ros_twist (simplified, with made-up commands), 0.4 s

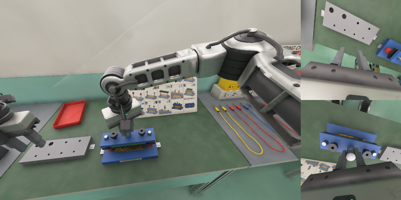R 366 55 144, 0 0 -100, -46 89 0, 24. L 331 353 157, 0 0 -100, 19 -98 0, 39. Base. Camera 125 -9 477, 78 -8 -62, -10 -99 0

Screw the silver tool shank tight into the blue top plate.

right_twist: {linear: {x: 0.000, y: 0.001, z: -0.001}, angular: {x: 0.00, y: 0.00, z: -2.07}}
right_gripper: {position: 0.015}
left_twist: {linear: {x: 0.000, y: 0.000, z: 0.000}, angular: {x: 0.00, y: 0.00, z: 0.00}}
left_gripper: {position: 0.039}
cmd_vel: {linear: {x: 0.000, y: 0.000}, angular: {z: 0.000}}
